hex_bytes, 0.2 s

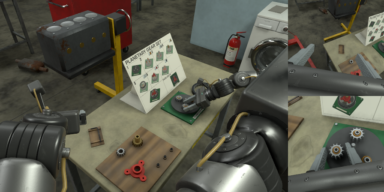R 226 770 848, -76 65 10, 14 0 99, 49. L -222 418 413, -25 56 79, 97 8 24, 110. Base. Camera 821, 1 64 77, 100 -1 0

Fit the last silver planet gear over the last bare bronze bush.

88A7617318737A87657D8800800800800800800000800800800
